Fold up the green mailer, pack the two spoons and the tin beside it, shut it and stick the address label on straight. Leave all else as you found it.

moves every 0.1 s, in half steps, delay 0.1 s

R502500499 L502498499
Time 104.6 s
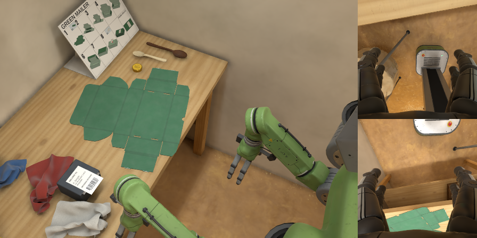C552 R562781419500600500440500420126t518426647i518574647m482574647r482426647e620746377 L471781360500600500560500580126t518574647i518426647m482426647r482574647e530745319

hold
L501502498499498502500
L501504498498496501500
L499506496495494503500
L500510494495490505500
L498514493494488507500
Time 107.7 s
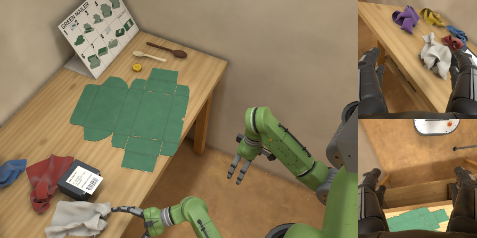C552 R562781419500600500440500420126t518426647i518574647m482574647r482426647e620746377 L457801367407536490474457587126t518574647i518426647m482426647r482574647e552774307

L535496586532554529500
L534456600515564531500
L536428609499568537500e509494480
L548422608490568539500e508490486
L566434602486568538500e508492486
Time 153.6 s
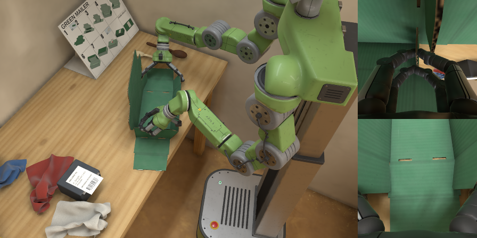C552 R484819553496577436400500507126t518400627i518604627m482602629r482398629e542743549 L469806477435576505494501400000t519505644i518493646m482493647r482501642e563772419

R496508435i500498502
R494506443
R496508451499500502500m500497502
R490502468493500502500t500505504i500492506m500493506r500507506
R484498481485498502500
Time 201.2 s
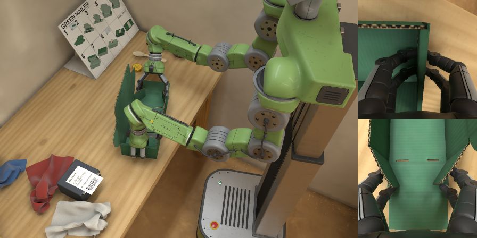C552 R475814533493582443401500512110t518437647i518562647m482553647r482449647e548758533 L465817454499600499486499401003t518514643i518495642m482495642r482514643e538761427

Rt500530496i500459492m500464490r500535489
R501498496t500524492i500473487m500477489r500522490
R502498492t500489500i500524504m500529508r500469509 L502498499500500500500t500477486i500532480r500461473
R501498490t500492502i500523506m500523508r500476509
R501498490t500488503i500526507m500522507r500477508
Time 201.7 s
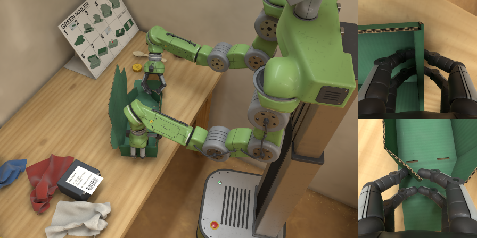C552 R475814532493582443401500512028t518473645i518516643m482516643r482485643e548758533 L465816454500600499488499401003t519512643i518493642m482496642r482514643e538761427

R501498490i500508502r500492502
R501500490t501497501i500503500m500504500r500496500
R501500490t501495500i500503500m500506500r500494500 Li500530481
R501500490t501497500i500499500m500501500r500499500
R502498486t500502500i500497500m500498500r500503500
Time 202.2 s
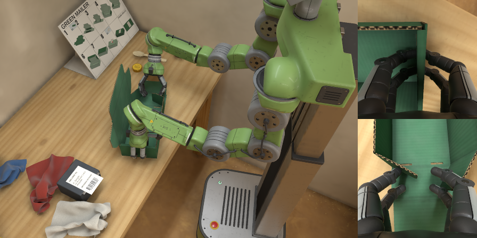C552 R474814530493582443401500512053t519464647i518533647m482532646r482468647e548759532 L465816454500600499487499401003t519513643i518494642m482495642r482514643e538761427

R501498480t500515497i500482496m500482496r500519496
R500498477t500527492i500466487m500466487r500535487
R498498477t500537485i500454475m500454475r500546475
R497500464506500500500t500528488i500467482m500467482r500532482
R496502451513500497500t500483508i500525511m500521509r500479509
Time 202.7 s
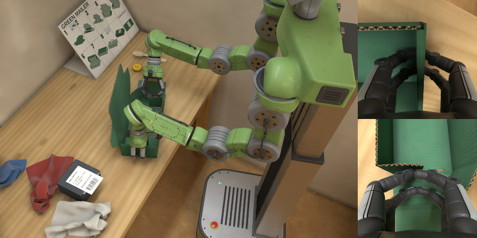C552 R474814526493582444401500512000t518490639i518500635m482505637r482495638e549759530 L465816454500600499487499401003t519512643i518494642m482495642r482514643e538761427

R497500462t500482507i500526511
Rt500484506
Rt500492501
Rr500496500
R501498498502500501500t500497499
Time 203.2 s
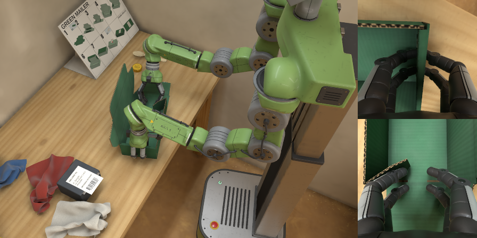C552 R473814520495585448401501512035t518474647i518525646m482525647r482475647e549760526 L465816454500600499486499401003t519513643i518494642m482494643r482513643e538761427

R496498493504502501500t500497499
R495498480512502501500t500494499i500504500m500505500r500496500 Lt500475485i500529482r500463473
R495498466523500498500t500494500r500496500
R496496460530500497500t501492500i500506500m500506500r500494500
R499494471528500497500t501493500i500506500m500505500r500494500
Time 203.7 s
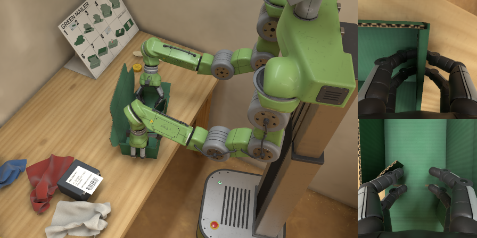C552 R472814515495591458401500512045t518468645i518529646m482530647r482471647e550760523 L465816454500600499486499401003t518513643i518494642m482494643r482513643e538761427

R502494486521500499500t501492500i500507500m500506500r500494500
R502496494511500499500t500492500i500507500m500507500r500493500
R501500496504500499500t500492500i500506500m500506500r500494500
Rt499491500i500507500m500507500r500493500
R503498497502500501500t499493501m500506500r500494500
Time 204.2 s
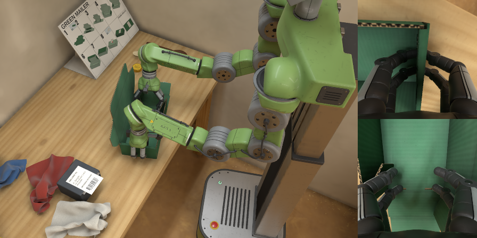C552 R471814513496595470401500512063t519458645i518537646m482537647r482463647e550760519 L465816454500600499486499401003t518513643i518494642m482494643r482513643e538761427

R503498497504500501500t499491501i500507500m500508500r500493500
R503498497504500499500i500506500r500494500
R501498496t500492500i500508500m500508500r500492500
R502498501498500501500t500499500i500502500m500501500r500498500
R503498511489500501500t501502500
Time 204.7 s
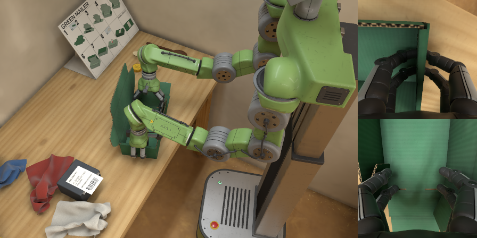C552 R471814512497596472401500512086t518446646i518548646m482548647r482452647e550760518 L465816454500600499486499401003t518513643i518494642m482494643r482513643e538761427

R506498526481500503500t501508500i500496500m500496500r500504500
R506500541470500505500t500512500i500488500m500489500r500512500
R508502541470500505500t500523498i500470496m500471496r500530496
Rt500534492i500454486m500455486r500546486
R503498505t500528493i500463488m500463487r500537487
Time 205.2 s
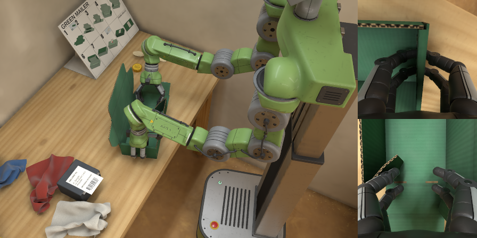C552 R472814519494588454401500512047t518466646i518529645m482529645r482471645e550760524 L465816454500600499486499401003t518513643i518494642m482494643r482513643e538761427

R501498498500500500500t500495502i500512503m500511503r500488503
Rt500478506i500532509m500531509r500468509
R502498499t500470505i500538509m500536508r500464508
Rt500476501
Rt500482499m500514500
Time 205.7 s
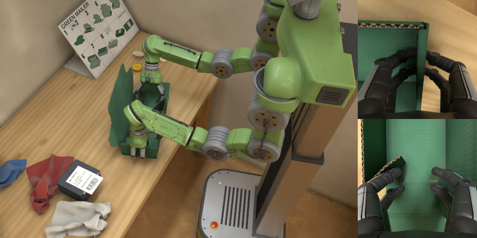C552 R472814519494588453401500512061t519460647i518537647m482537647r482462646e550759525 L465816454500600499487499401003t518513643i518494642m482494643r482513643e538761427

Rm500509500
Li500529483r500463472
Rt500498500
Rt500501500
Rt500502500m500500499
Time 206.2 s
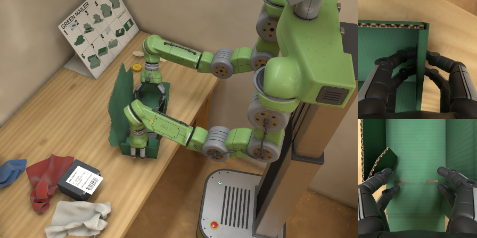C552 R472814519494588453401500513080t519448646i518544647m482548647r482456646e550760525 L465816454500600499486499401003t518513643i518494642m482494643r482513643e538761427

Rt500504500m500499499
Rt500504500m500498499
Rt500504500m500498500
Rt500503501m500498500
Rt500503501
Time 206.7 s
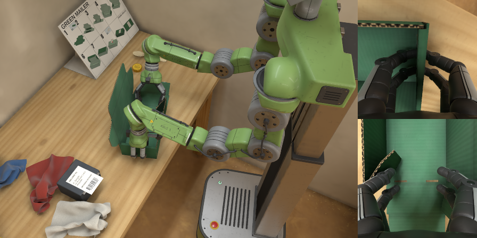C552 R472814519494588453401500512074t518454646i518544647m482546646r482456646e550759525 L465816454500600499486499401003t518513643i518494642m482494643r482513643e538761427

hold
R502498501m500499501
Rm500498501
hold
hold
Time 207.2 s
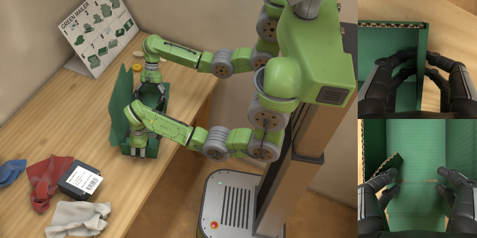C552 R472814520494588453401500512071t518457647i518544647m482544647r482456646e550759525 L465816454500600499487499401003t518513643i518494642m482494643r482513643e538761427

R509490527483502502500
R517478552466502505500t500499500
R515458552457502505500m500501500
R507438527457500505500
R500424477457500505500
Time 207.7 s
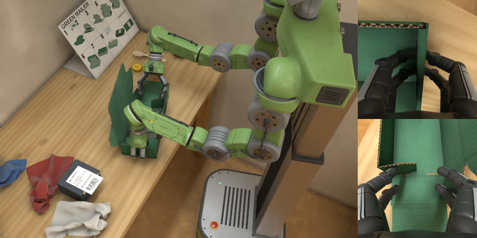C552 R474809527491577437401500514071t518456647i518544647m482543647r482456646e549757531 L465816454500600500487499401003t518513643i518494642m482494643r482513643e538761427

R493422430460500504500
R490452390464500503500
R488488373470498503500
R485514366481500501500
R485522368
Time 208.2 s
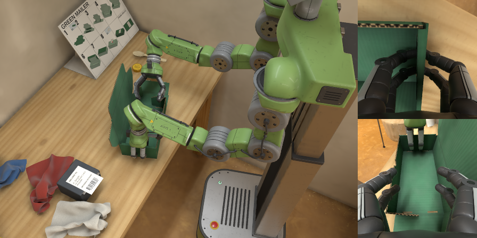C552 R472795505489551415401500513071t518456647i518544647m482544647r482456646e549755529 L466816454500600499487499401003t518513643i518494643m482494643r482513643e538761427

R485524368
R487526368499500502500
R485524368
R486522372
R489516398
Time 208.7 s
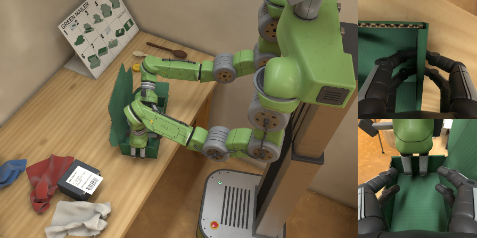C552 R467801471489550414401500513071t518456647i518544647m482544647r482456646e550760518 L465816454500600499487499401003t518513643i518494643m482494643r482513643e538761427

R494510428
R498506458 Lt500475484m500530482r500462471
R500506475
R501510488
R501514496
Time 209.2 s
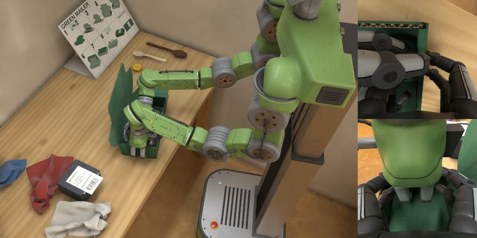C552 R465804457488550414401500513071t518456647i518544647m482544647r482456646e549761513 L465816454500600499487499401003t518513643i518494643m482494643r482513643e538761427

R502514501
R502512501
hold
hold
hold
R504508499 Lt500476485i500527484m500529482r500463472
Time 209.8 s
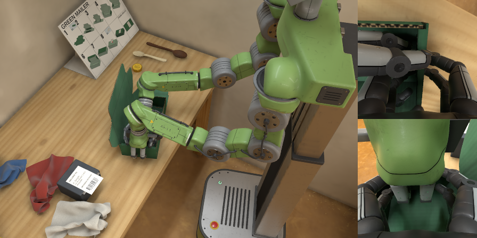C552 R465806457488549414401500514072t519456647i518543647m482544647r482456646e548761512 L465817454500600500487500401003t518513643i518494643m482494643r482513643e538762427

R504512499i500501500 L502498501t500478487i500524487m500525486r500466475
R504514499501498498500 L502500501t500481489i500520490m500522489r500468479
R504516501t499500499 L502502501t500482490i500518492m500519491r500471481
Lt500483491i500516493m500517492r500472482
Ri500502500 Lt500485492r500473483
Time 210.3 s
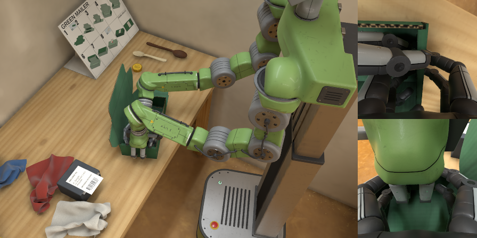C552 R464806457488549413401499513072t519455646i518543646m482544647r482456646e547761513 L465817454499600500487499401003t518513643i518493643m482494643r482513643e538762427

Rt499501500 Li500515493m500516492r500475484
Lt500486493i500514494m500515493r500476485
hold
Ri500503501 Lt500487493i500513494
Rt498502501 Lr500476486
hold
R506516500 Li500514494
R506520500
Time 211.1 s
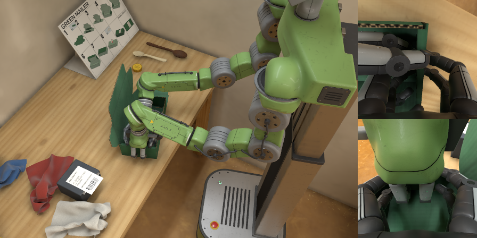C552 R464806457488548413401499513072t519456647i518543647m482544647r482456646e547761513 L465817454499600499487499401004t518513643i518493643m482493644r482513643e537762427

R506524500i500503500
Ri500504500
hold
Rt498502500
Ri500504501
hold
Ri500505501
Rt498503500 Lt500489495i500511496m500512495r500481490
L499498502t500496498i500504498m500504498r500493497
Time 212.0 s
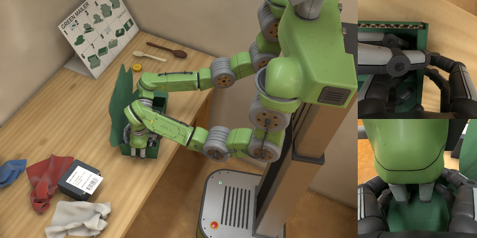C552 R464806457488548413401499513072t519456647i518543647m482544647r482456646e547761513 L466817454499600499487499401004t518513643i518493643m482493644r482513643e537762427

L499496504501500498500t500501500i500499500m500499500r500501500
L498494506t500501500i500499500m500499500r500501500
L498494506t500499499r500499499
R506512500 Lt500499499i500499500r500499499
R506500500t497503500 L499496504t500501499i500497500m500497500r500500499
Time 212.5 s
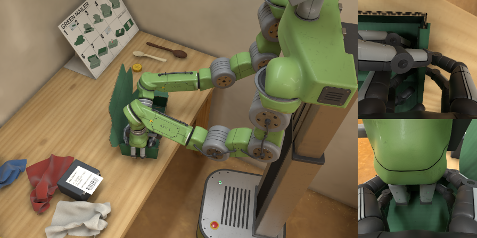C552 R464807457488548413401499513072t519456646i518544647m482544647r482456646e547761513 L466816454500600500487500401008t518516644i518492644m482492644r482517644e537761428

R504490501i500505500
R505480505i500503500 Lr500500499
R506478524t499500501i500501500
R510480548t502498500i500497499 Lt500499500
R513484578i500496500 Lt500498500
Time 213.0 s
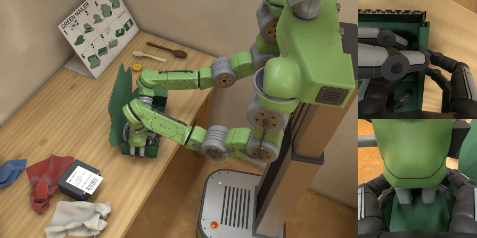C552 R465804459489550414401500513073t516458647i518548647m482544647r482456646e549761513 L465816455500600500487500401012t518517643i518489644m482489644r482517643e537761428

R512484590e505500528
R509490562t501499500i500498500 L502500501t500498500
R504496524 Lr500499500
Lr500498500
hold
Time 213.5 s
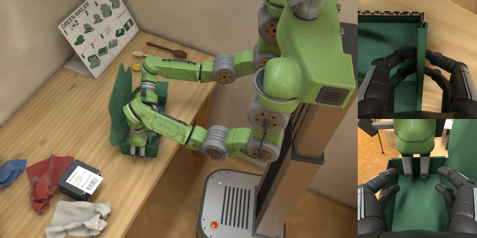C552 R467801475489550414401500513072t518456647i518544647m482544647r482456646e550761518 L465816455500600500487500401010t518515643i518489644m482489644r482517643e537761428

R503496505 Lt500504503i500495503m500494503r500505504
R506484531 L502496501500498500500t500502503r500502504
R512472563502498501500t500497500i500503500m500503500r500497500 L503494503t500501503r500500503
R519468592t500496500i500504500m500504500r500496500 L503496503t500501500i500500501m500501500r500500501
R525472610500498500500t500498500i500503500m500503500r500497500 Lt500492497i500514495m500514495r500488495
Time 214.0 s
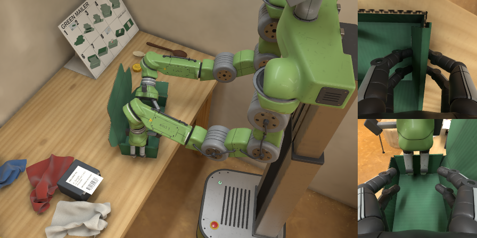C552 R468799479489550414401500513072t518456647i518544647m482544647r482456646e551759520 L465815455500600500488500401018t518518646i518484646m482484646r482519647e537761428

R528480621t500494500i500506500m500506500r500494500 Lt500484493i500524489m500524489r500478490
R529486625t500498500i500503500m500503500r500497500 Lt500485494i500521490m500521490
R529494627t500493500i500507500m500507500r500493500 Lt500492497i500513494m500512495r500487495
R529498625t500498500i500502500m500502500r500498500 Lt500496499i500507497m500507498r500493498
R528504621t500493500i500507500m500507500r500493500 Lt500498500i500504499m500504500r500497500
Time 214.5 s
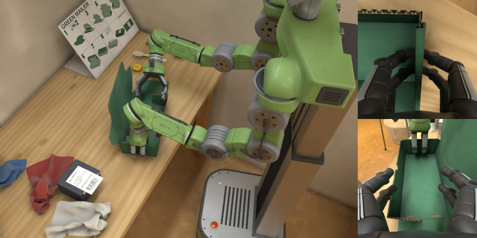C552 R475793511489550414401500512085t518450647i518550647m482550647r482450647e551754531 L465815455500600500488500401004t518512644i518492644m482492644r482512644e537761428

R526510614t500499500i500501500m500501500r500499500 Lt500500501i500502500m500501500r500499500
R523518603t500494500i500506500m500506500r500494500 Lt500501500i500501500m500499500r500500501
R520524590t500499500i500501500m500501500r500499500 Lt500501500i500499500m500499500r500501500
R515530576t500494500i500507500m500507500r500493500 Lt500501500i500499500m500498500r500502500
R509536562t500499500i500502500m500502500r500498500 Lt500501500i500498500r500502500
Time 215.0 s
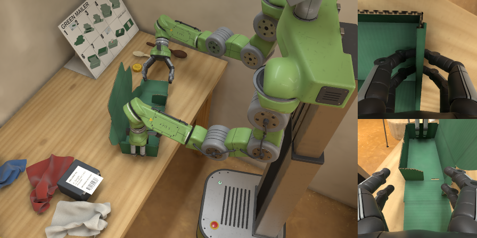C552 R481797540490549414401500512098t518443647i518556647m482556647r482444647e546748546 L465815456500600500488500401008t518514645i518490645m482490645r482514646e537761428

R500542548t500494500i500507500m500507499r500493500 Lm500499500
R493542533t500499500i500502500m500502499r500498500 Lt500501500r500501500
R487542517t500493500i500507500m500507500r500493500 Li500501500
R481540501t500499500i500501500m500502500r500499500 Lt500497499i500504499m500503499r500497499
R478534488t500494500i500506500m500506500r500494500 Lt500494498i500507498m500506498r500493498
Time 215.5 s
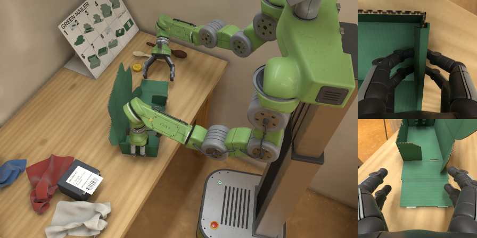C552 R481807552490549413401500511109t518438647i518563647m482563647r482437647e539748557 L465815456500600500488500401013t518517646i518487646m482488646r482517646e537761428

R476528479t500499500i500501500m500501500r500499500 Lt500493498i500508497m500507498r500491498
R476522465t500493500i500507500m500507500r500493500 Lt500495499i500506498r500494499
R476516450t500498500i500501500m500501500r500499500 Lt500499500i500503499m500502500r500499500
R480512441499502502500t500493500i500506500m500506500r500494500 Lt500501500i500501499m500501500r500501500
R486510436498502501500t500498500i500502500m500501500r500498500 Lt500501500i500501500m500499500r500502500
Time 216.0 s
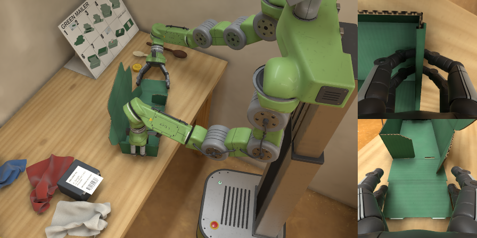C552 R474815545490550414401500511124t518430647i518570647m482570647r482430647e534748556 L465815456500600499488500401006t518513645i518491645m482491645r482513645e537761428

R492508436496500501500t500493498i500507498m500507498r500493498 Li500499500m500499500
R498506437496500501500t500498499i500502499m500502499r500498499 Lt500501501m500498501r500502501
R502506436t500493496i500507496m500508496r500492496e524540457
R505506435t500499500i500501500m500501500r500498500e528542456 Li500499500
R504504439t500495497i500506497m500506497r500494497e525534461 Lm500499500
